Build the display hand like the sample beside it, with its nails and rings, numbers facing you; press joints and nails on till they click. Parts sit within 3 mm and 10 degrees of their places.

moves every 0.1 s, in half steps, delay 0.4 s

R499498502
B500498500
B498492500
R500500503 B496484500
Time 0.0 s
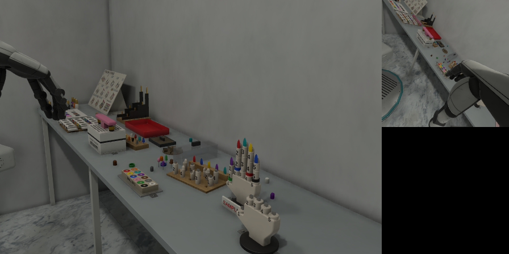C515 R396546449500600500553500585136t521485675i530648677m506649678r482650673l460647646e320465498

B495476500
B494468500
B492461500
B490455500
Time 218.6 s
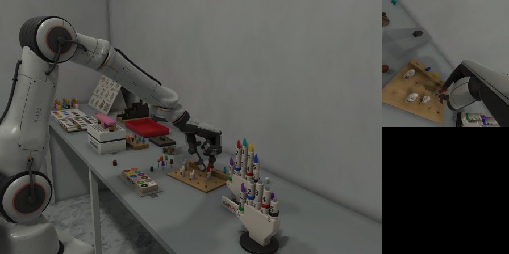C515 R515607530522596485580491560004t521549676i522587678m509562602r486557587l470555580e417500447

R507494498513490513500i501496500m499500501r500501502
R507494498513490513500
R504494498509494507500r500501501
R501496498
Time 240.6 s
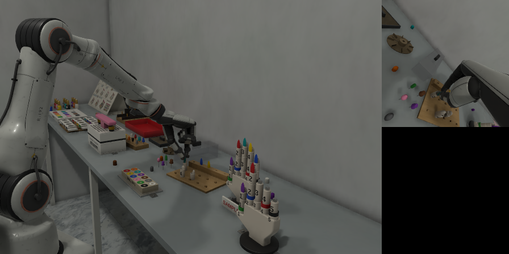C515 R494605552525596490578486560000t521558676i523577678m509564589r485560580l469560572e413501452

hold
hold
R500504500500498500500
R500510497
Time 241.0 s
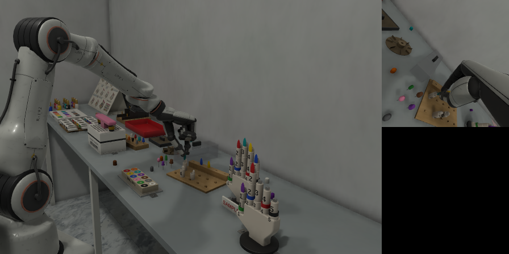C515 R494601552525596489578486561000t521557676i523577678m509564589r485560580l469560572e412500451

R500514497500498500500
R500514497
R500512497
R500510497
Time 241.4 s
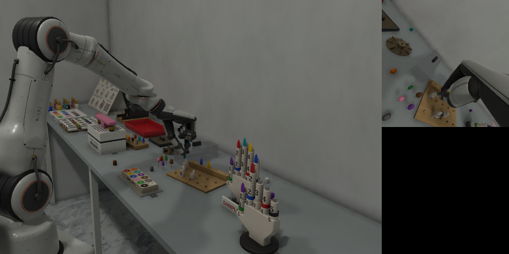C515 R494601552525596490578486561000t521557676i523577678m509564589r485560580l469560572e412500451

R501506498
R500506497
R500504497
R498506499
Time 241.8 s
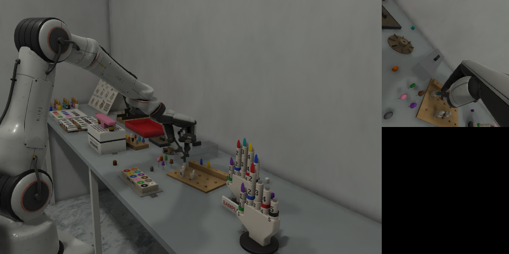C515 R494604552525596490578486562000t521557676i523577678m509564589r485560580l469560572e412500451

hold
Rt501506499i501491497r500501499
hold
hold
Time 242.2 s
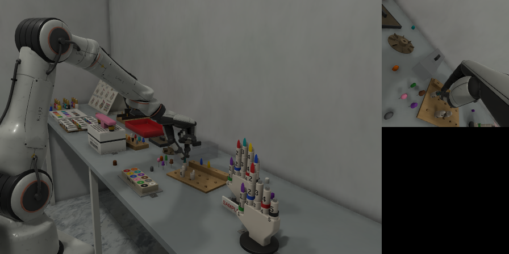C515 R494605552525596490578486562000t521557676i523577678m509564589r485560580l469560572e413500452

hold
hold
hold
R501498496
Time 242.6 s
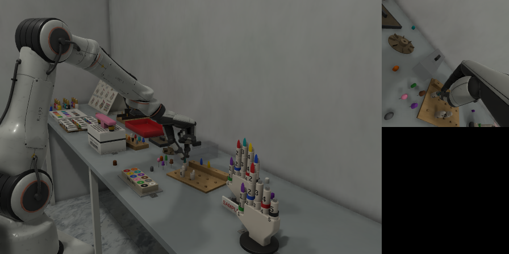C515 R494605552526596490577486562000t521557676i523577678m509564589r486561579l469560572e413500452

R501490496
R500478497
R498468499t501508497i501492497
R498476499
hold
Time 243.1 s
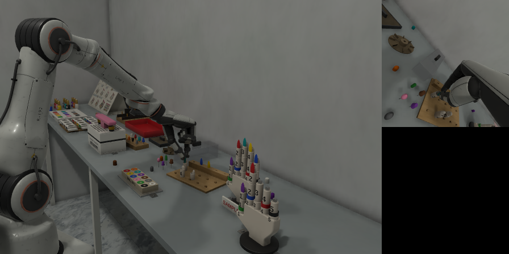C515 R494605552526596490577486562000t521557676i523577678m509564589r486561579l469560572e413500452

R501498498
hold
hold
R503504500500500503500
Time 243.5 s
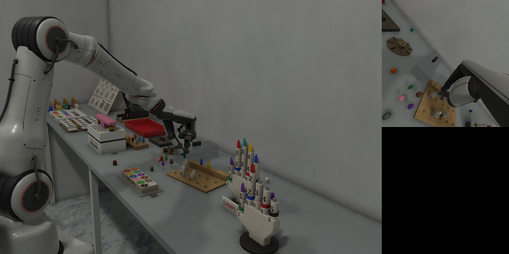C515 R494600552525596490578486562000t521557676i523576678m509564589r486561579l469560572e412500450

R506510499
R504514498500498503500
R500514497
R498512499
R498510499
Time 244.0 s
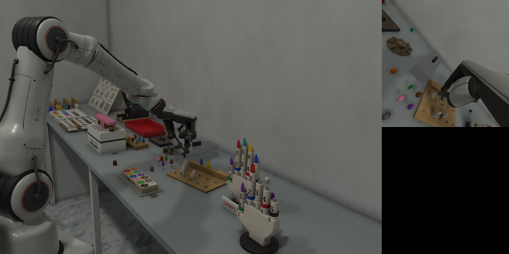C515 R494600552525596490578487562000t521557676i523576678m509564589r486561579l469560572e412500450

R498506499
R500504497
R500504497
R500506497
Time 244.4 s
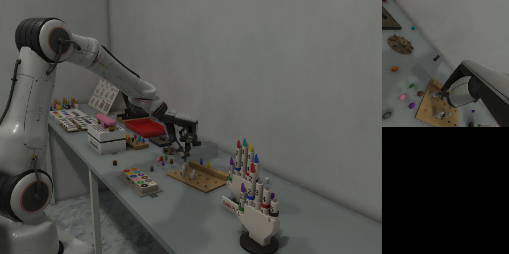C515 R495604552523597490577488562000t521557676i523576678m509564589r486561579l469560572e413500452

hold
hold
R500498497
R500490497
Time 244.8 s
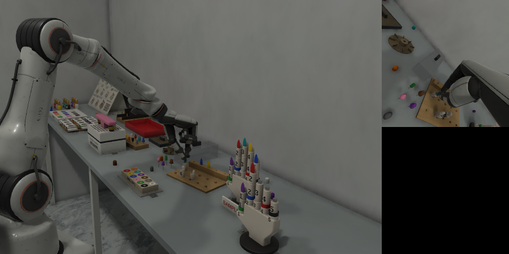C515 R495605552524597490577488562000t521557676i523576678m509564589r486561579l469560572e413500452

R501476498
R500468500
R498478499
R500492497
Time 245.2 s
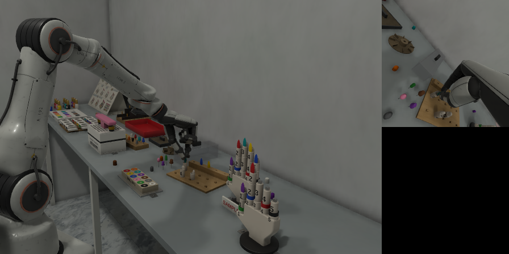C515 R495605552524597490577488562000t521557676i523577678m509564589r486561579l469560572e413500452

hold
hold
R500504497500500503500
R498510496499500504500
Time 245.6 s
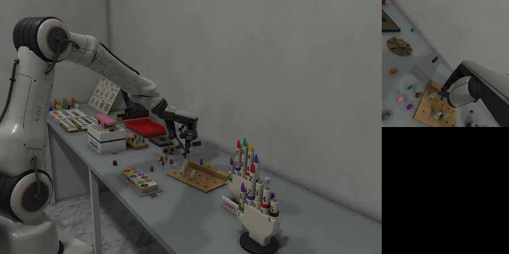C515 R495600552523597490577488562000t521557676i523576678m509564589r486561579l469560572e412500450

R500514497
R500514497
R500512497
R500510497
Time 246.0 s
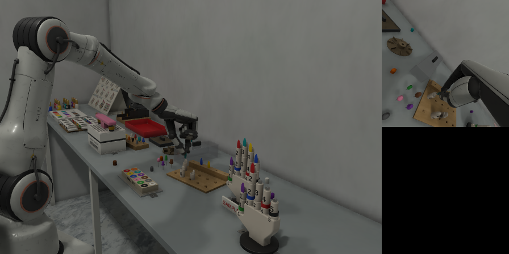C515 R495600552523597490577488562000t521557676i523576678m509564589r486561579l469560572e412500450

R500508497
R500506497
R498504499
R498506499
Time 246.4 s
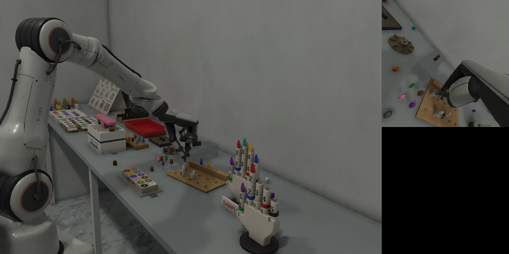C515 R495604551521597489577490562000t521557676i523576678m509564589r486561579l469560572e413500451

hold
hold
R500498497t502507498
R500488497
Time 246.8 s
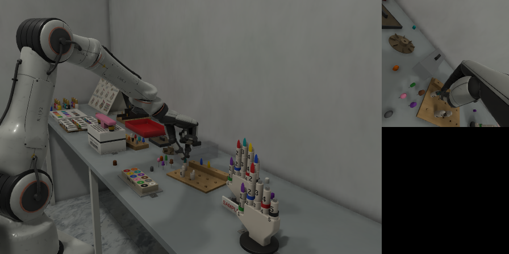C515 R495605551522597490578489562000t521557676i523576678m509564589r486561579l469560572e413501452

R501476498
R501468498
R500478497
hold
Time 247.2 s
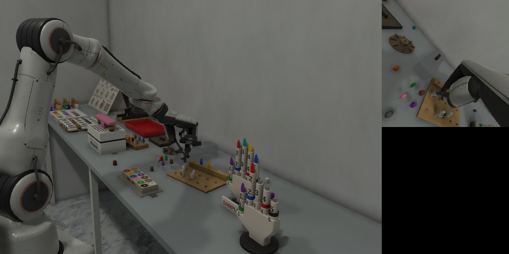C515 R494605551522597490578490562000t521557676i523576678m509564589r486561579l469560572e413501452

hold
R503504500502498504500
R506510502501498508500
R506514499502498507500
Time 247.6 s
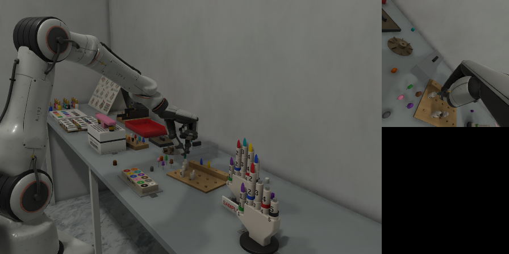C515 R495600551522597489577490562000t521557676i523576678m509564589r486561579l469560572e412500450

R501514498
R498510499
R498508499
R500506497
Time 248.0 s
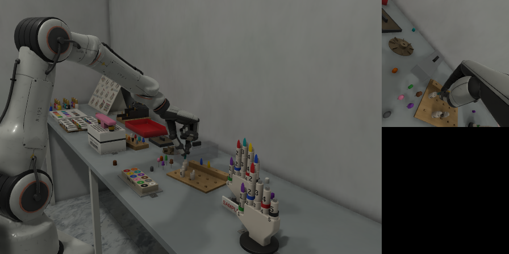C515 R495601552519598490577492563000t521557676i523576678m509564589r486561579l469560572e413500451

R500506497
R500504497
R498506499
hold
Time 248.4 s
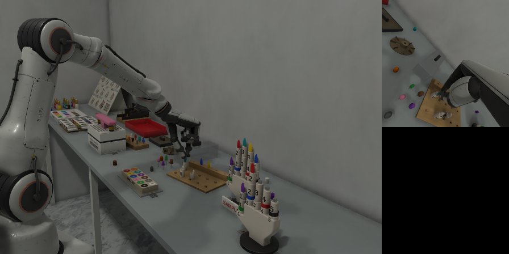C515 R495604552517598491577492563000t521557676i523576678m509564589r486561579l469560572e414501452

hold
hold
R500498497
R500490497
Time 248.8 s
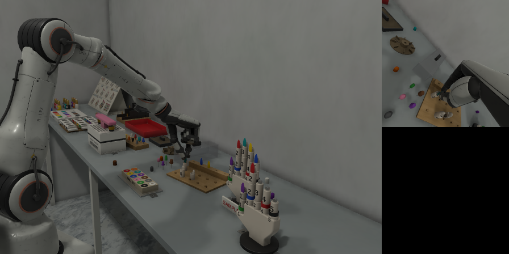C515 R495605552518598491577492563000t521557676i523576678m509564589r486561579l469560572e414501452

R500476497
R500468497
R500478497
hold
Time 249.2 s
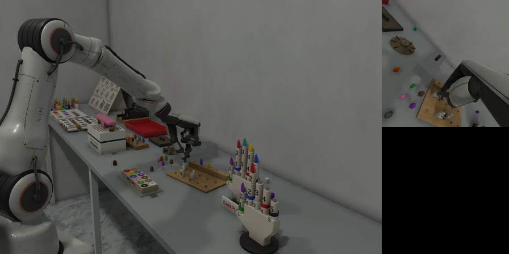C515 R495605552518598491577492563000t521557676i523576678m509564589r486561579l469560572e414501452

hold
R500504497
R500510497500500503500
R500514497
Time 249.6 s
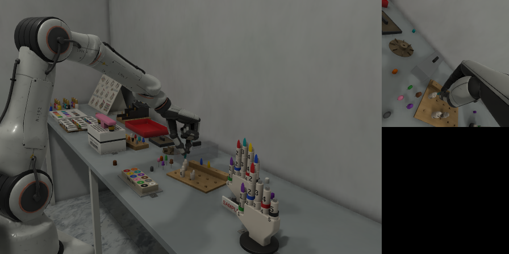C515 R495600552518598491577492563000t521557676i523576678m509564589r486561579l469560572e413500450

R500514497
R500512497
R500508497
R498506499
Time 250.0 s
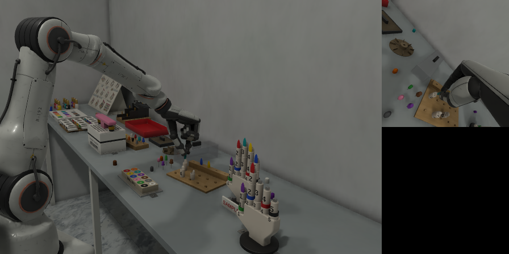C515 R495601552517598491577493563000t521557676i523576678m509564589r486561579l469560572e413500450

R498506499
R500504497
R500506497
hold
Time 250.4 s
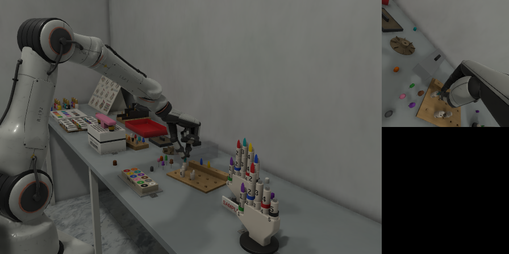C515 R495604551516598491577493563000t521557676i523576678m509564589r486561579l469560572e414500451

hold
hold
R500498497
R500490497
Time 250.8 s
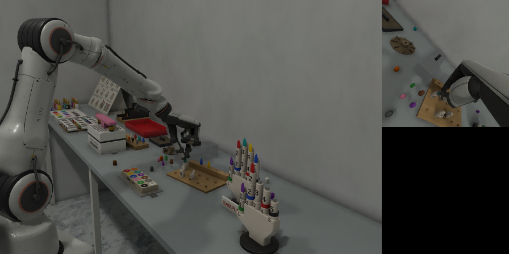C515 R495605552517598491577493563000t521557676i523576678m509564589r486561579l469560572e414501452

R500478497
R501468498
R500476497
hold
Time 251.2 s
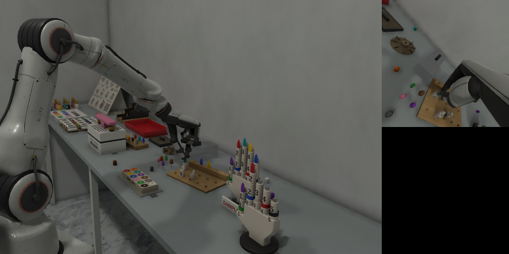C515 R495605552516598491577493563000t521557676i523576678m509564589r486561579l469560572e414501452

hold
R500498500
R500500500
R497508498501502496500
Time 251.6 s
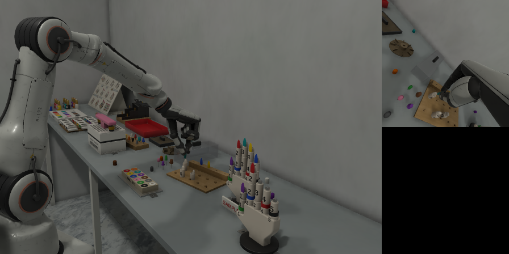C515 R495600552516598491577493563000t521557676i523576678m509564589r486561579l469560572e413500450

R492516497501504493500
R493514499501504493500
R497510500
R500506497500500500500
hold
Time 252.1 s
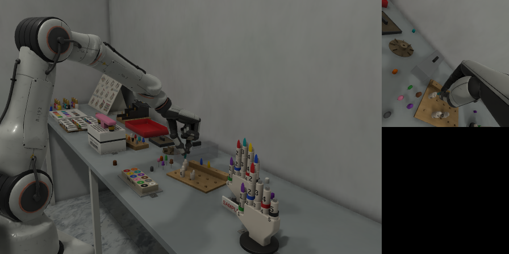C515 R495601551517598491577492563000t521557676i523576678m509564589r486561579l469560572e413500450

hold
hold
R501502498
R501504498
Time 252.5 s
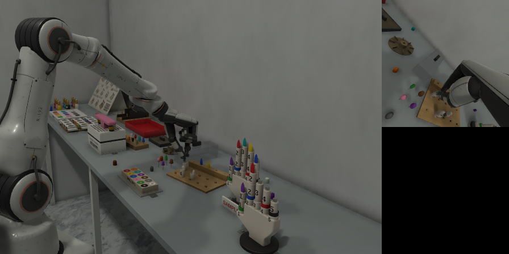C515 R494604552520598491578490562000t521557676i523576678m509564589r486561579l469560572e413500451

R500506497
R500504497
R498504499
R498504499
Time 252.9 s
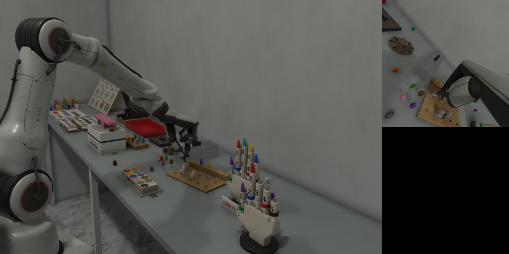C515 R494604552520598491578490562000t521557676i523576678m509564589r486561579l469560572e413500451

hold
hold
hold
R500502497
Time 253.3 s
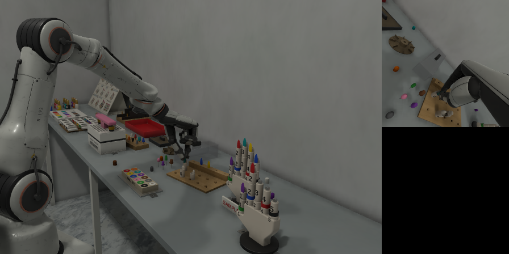C515 R494605552520598491578490562000t521557676i523576678m509564589r486561579l469560572e413500452

R500506497
R501508498
R500512497
R500516497
R500518497
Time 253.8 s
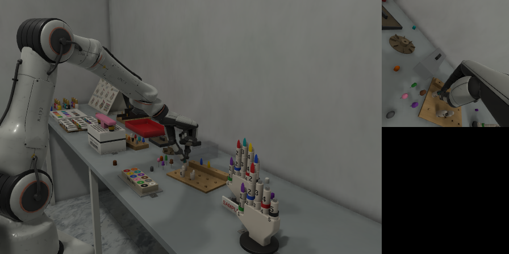C515 R494606551520598491578490562000t521557676i523576678m509564589r486561579l469560572e414501452

hold
hold
R500512497
R500508497
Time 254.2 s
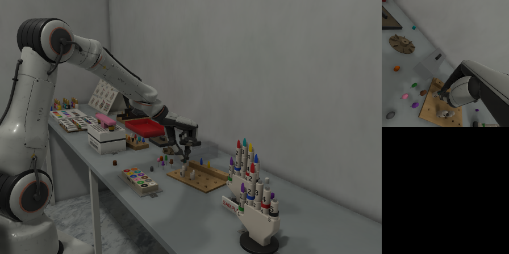C515 R494607552521598492578489562000t521557676i523576678m509564589r486561579l469560572e414501452

R500504497
R500502497t501506498i501495498
R500500497t500502499i500498499
Rt500499500i500501500
Rt500499500i500501500
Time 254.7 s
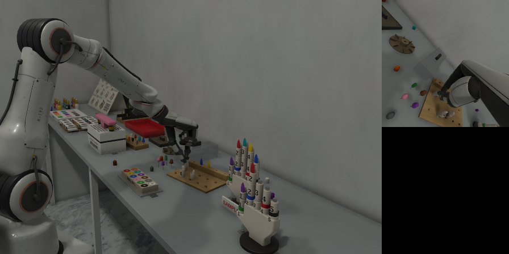C515 R494607552520598491578489561000t521557676i523576678m509564589r486561579l469560572e414501452

Rt500498500i500502500
Rt500498500i500503500
Rt500495500i499505500m500499502r500499502l500499502
Ri499507500m500500503l501496504
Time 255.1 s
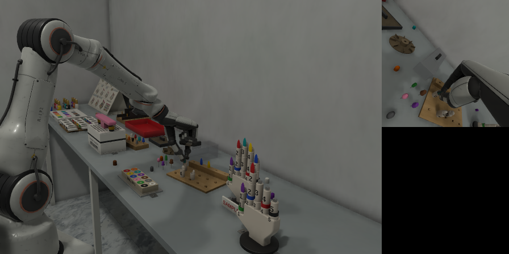C515 R494606552520598491578490562000t521556676i523577678m509564589r486561579l469560572e414501452

Ri498507501m500498510r500497509l500498506
Rm500499506r500498506l501497505
R501500498502498501500t501496500i499507500m499499509l501499507
R504498498505494509500t500494501i499506500m499500508r500498505l501499506
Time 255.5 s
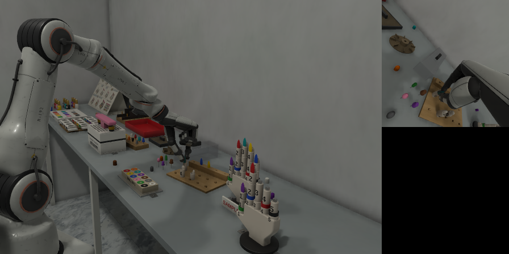C515 R494607552520598491578490562000t521553676i523579677m509564589r486561580l469560572e414501452

R508494499512488517500t500495500i500503500l501500505
R511490499517486518500t500497500i500500501m500500503r500500503
R511490499515488517500i500498500r500501502
R508492499512490514500r500501502
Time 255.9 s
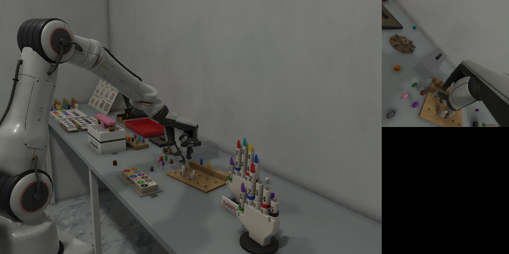C515 R494607552520598491578490562004t521549676i522587678m509562598r486558587l469556579e414501452

Ri500499499m499500501
hold
Rr500500501
R500498500i500501500
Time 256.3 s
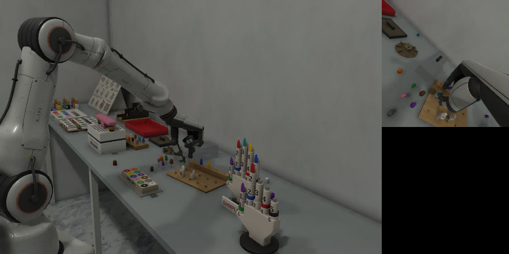C515 R495606552508600501573493568010t521544676i522590679m509562605r486557592l470555584e415500449

R500502500501502498500
R498512499501506498500i501501500
R497518498501506498500t500504500i501497500m499500500
R497516498
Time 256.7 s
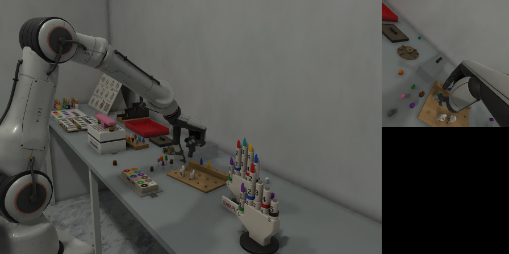C515 R496606553505600504571494570010t521544676i522588678m508562606r486557594l470555584e416500449

R498508496t500504500
R500502497t500504500i500497500
Rt500504500
Rt500504500i501497500
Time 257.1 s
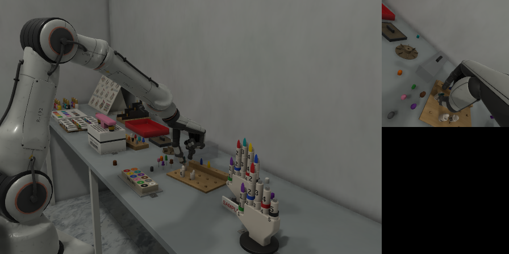C515 R496608553506600505574493567007t521546676i524587678m508562606r486557594l470555584e416500449

Rt500499500i501497500
Rt500501499i500499499
Rt501509497i500493497m501500497r500501497l500500498
R500492500t502518494i501487495m501499495r500500496l501500496
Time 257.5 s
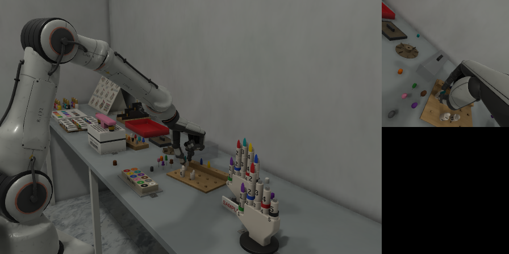C515 R496609553506600505574492567001t522550677i524584678m507562606r486557594l470555584e417501450

R500478497t502520494i502484495m501500495r500500496
R502462491t502518494i502484494m500500495r500500496l501501496
R507450481i501483494m501500496r500500496l501501496
R515446464500502500500m501500496r500501496
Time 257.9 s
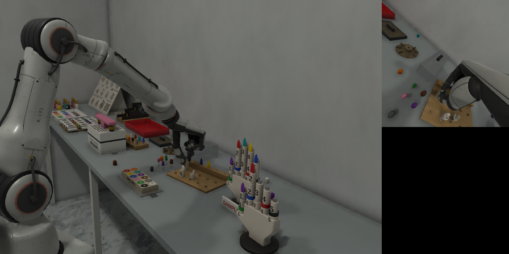C515 R496609553506600505574493567000t522552676i524582677m508562604r486557592l470556583e417501450

R525446438m501500496r500501496l500501497
R534446417499504502500m500500496r499501496l500501497
R542440403499506502500m500500496r499501496l500501497
R544438397499506502500m500500496r499501497l500501497
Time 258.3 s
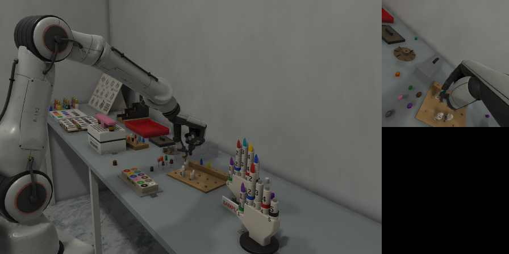C515 R497601550506600505574492567000t521554676i523582677m509562598r486557587l470557578e415499446

R546436391499506502500m500501496r500502498l500501498
R545436393499506502500
R546434391498506499500m500501498r500502498l500501499
R547438390497506500500
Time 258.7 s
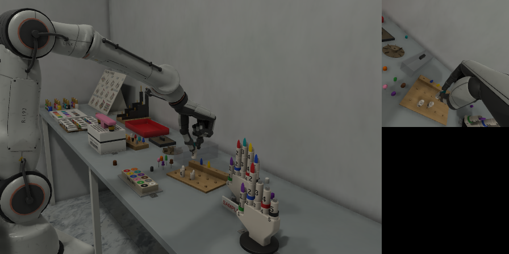C515 R505589532506600505576492565000t521553676i523582677m509562593r486558582l470558574e409497436

R548446388497508500500
R551454385497508500500
R550460382497508500500
R552464381497508500500
